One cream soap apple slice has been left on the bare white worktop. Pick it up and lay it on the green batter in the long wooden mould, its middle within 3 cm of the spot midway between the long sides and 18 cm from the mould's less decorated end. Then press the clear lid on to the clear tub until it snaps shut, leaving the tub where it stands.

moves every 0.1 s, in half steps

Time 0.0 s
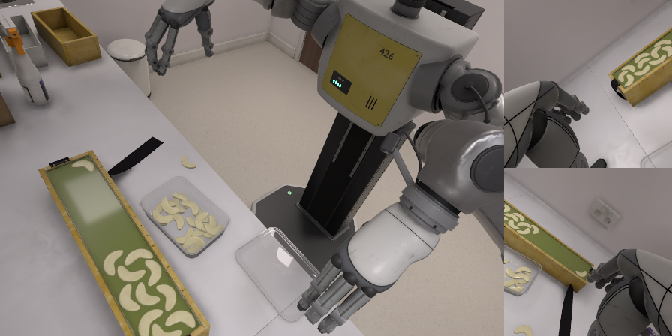C548 R480590402500600500422500437104t509490633i525612635m507613635r489613631e463568491 L547606296500600500577500563104t509510633i525388635m507387635r489387631e639605298

R502498502 L502498502
Ri499500500m500498500
Ri497500500m499479498r500489501
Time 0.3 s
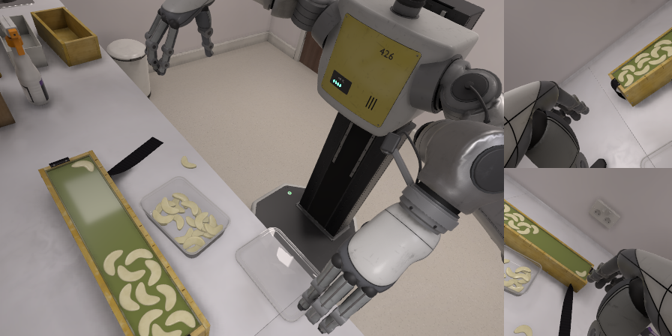C548 R480590401500600500422500437104t509490633i524612635m507611635r489613631e463568491 L547606296500600500577500563104t509510633i525388635m507387635r489387631e639605298

Ri494500500m498453484r499455493
Ri493500499m500442458r499437468
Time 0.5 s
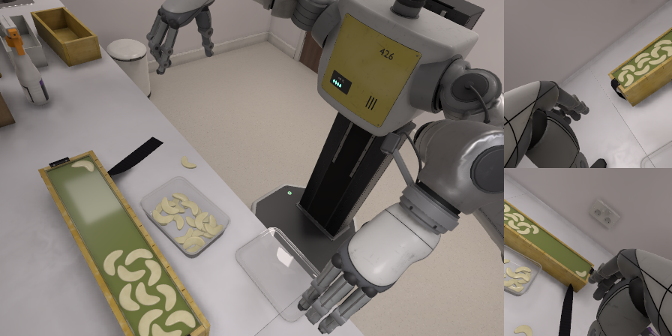C548 R480590401500600500422500437088t509490633i520612635m505576626r488581629e463568491 L547606296500600500577500563104t509510633i525388635m507387635r489387631e639605298

Rm501459454r500447443
Rm502483468r501476450
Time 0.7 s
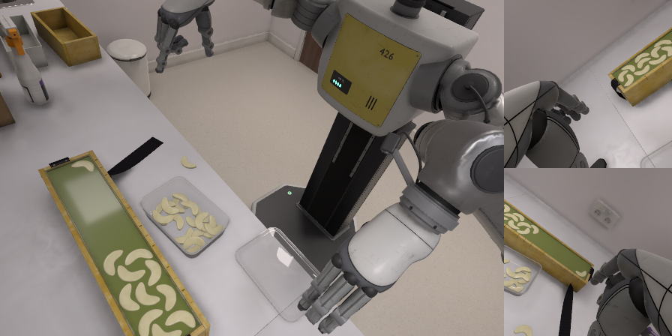C548 R480590402500600500422500437074t509490633i517612634m506549591r488544587e463568491 L547606296500600500577500563104t509510633i525388635m507387635r489387631e639605298

Rm501496487r501495477
Rm500499493r501500493
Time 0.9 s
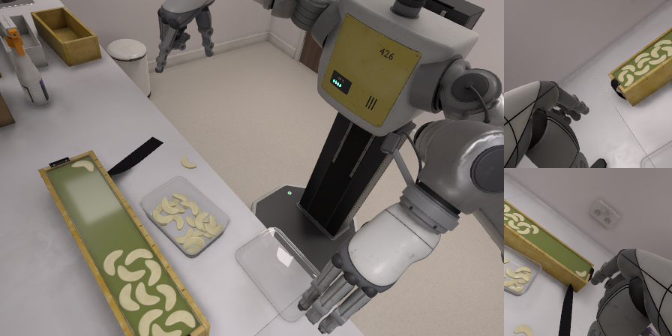C548 R480590401500600500422500437073t509490633i517612634m507547585r489543575e463568491 L547606296500600500577500563104t509510633i525388635m507387635r489387631e639605298

Rm500500495r500501497
hold
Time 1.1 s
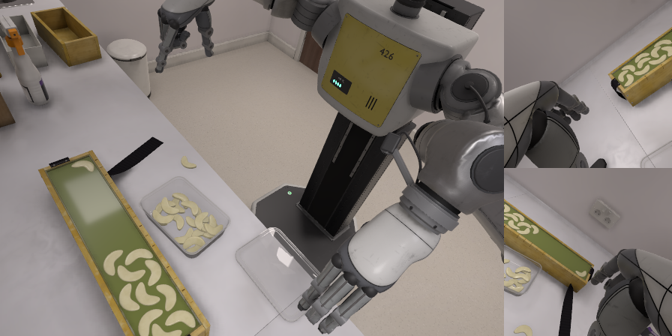C548 R480590401500600500422500437073t509490633i517612634m506547581r489543572e463568491 L547606296500600500577500563104t509510633i525388635m507387635r489387631e639605298

hold
hold
R502516498500498500500t500504501i499493502
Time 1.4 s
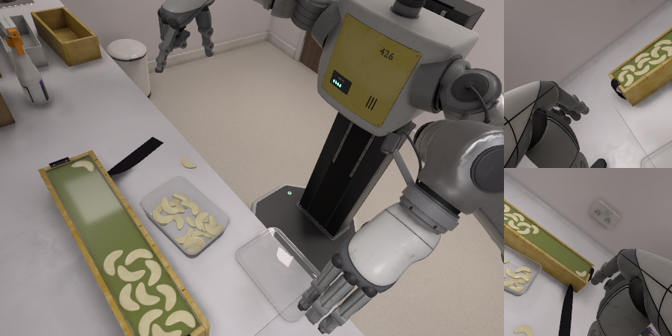C548 R480590401500600500422500437073t509490633i517612634m507547580r489544572e463568491 L547606296500600500577500563104t509510633i525388635m507387635r489387631e639605298

R501536494t501507501i499489502
R500560488500494500500t502510500i500487501
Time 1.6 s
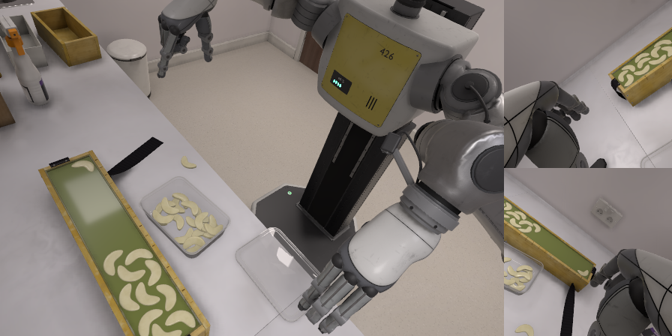C548 R481593401500600500423500436066t509494634i516606636m507547580r489544572e463570490 L547606296500600500577500563104t509510633i525388635m507387635r489387631e639605298

R500578484500492500500t501510500i500489500
R503590480498492500500t501510500i500491497
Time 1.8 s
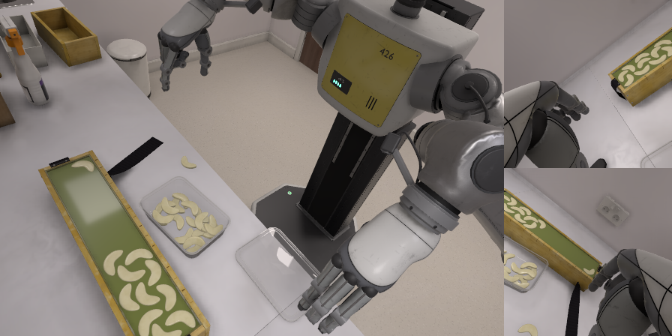C548 R480602399500600501425501434055t510501634i516598636m507547580r489544572e462575490 L547606296500600500577500563104t509510633i525388635m507387635r489387631e639605298

R503594480498492500500t502510497i500491493
R503594480498492500500t502510493i500490490
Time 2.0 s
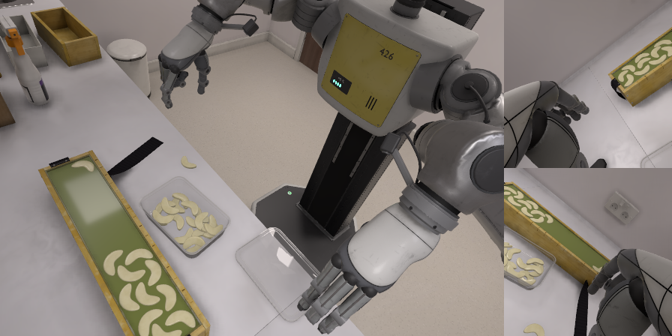C548 R480612396500600500427501432046t511507634i516591633m507547580r489544572e462580490 L547606296500600500577500563104t509510633i525388635m507387635r489387631e639605298

R503594480498492502500t502510490i500490491
R500592482500492502500t503509491i501490495
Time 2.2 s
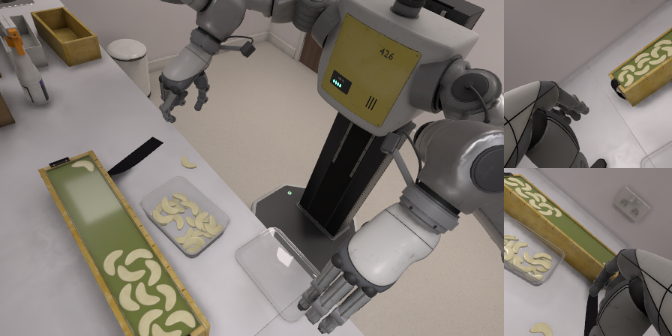C548 R480622394500600500429500430035t513514627i516584625m507547580r489544572e461586490 L547606296500600500577500563104t509510633i525388635m507387635r489387631e639605298

R500590484500492500500t502510495i500496498
R502584486t501508498i500497500
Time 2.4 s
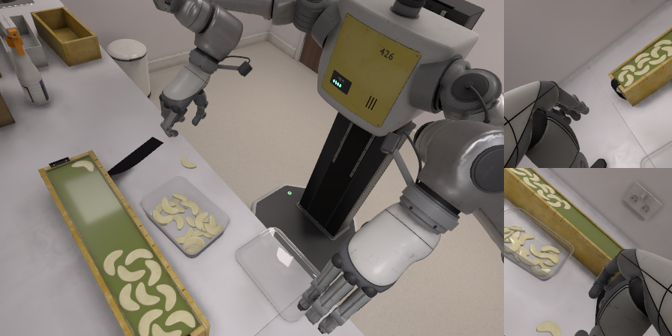C548 R480632392500600501431501428027t515520623i517579624m507547580r489544572e462592489 L547606296500600500577500563104t509510633i525388635m507387635r489387631e639605298

R501578492498498500500t499499503i500497499
R502574498498498502500t499506502i502487496m500500497r500500498e508554503
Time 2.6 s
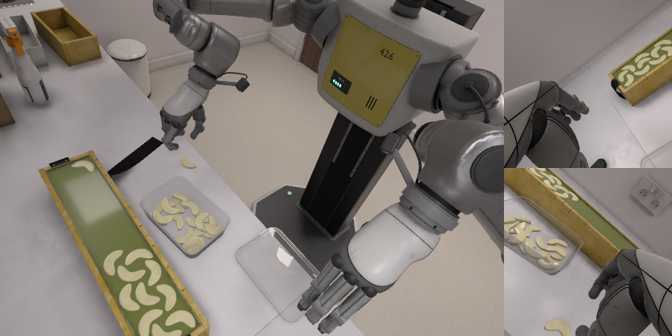C548 R480641391500600501432501427024t515523623i517578624m507547580r489544572e462596489 L547606296500600500577500563104t509510633i525388635m507387635r489387631e639605298

R502568502t499496499i500499500m500500499r501500500e507546507
R502556502t500500497m500500501e505534507
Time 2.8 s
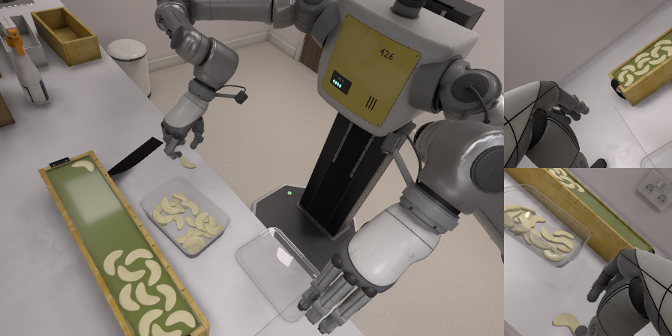C548 R481648391500600500432500427019t515524624i518571622m507547578r489544570e463602490 L547606296500600500577500563104t509510633i525388635m507387635r489387631e639605298

R500540502t500498498m500500502e506526503
R500522500t500502499i500501500
